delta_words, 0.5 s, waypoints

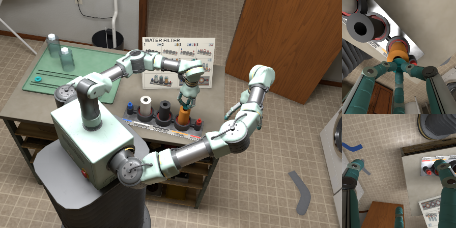R 417 1000 825, 0 100 0, -68 0 74, 142, tips 0 -82 147, 71 41 147, -71 41 147. L 189 1141 991, 0 100 0, 49 0 87, 11, tips 0 13 146, 12 -6 146, -12 -6 147. Base. Camera 1321, 7 78 63, 100 -9 0

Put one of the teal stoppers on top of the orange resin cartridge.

R right 0 L left 3 away 2 tipaway 0 close 11t500493496i489505494m510507494 B500500500
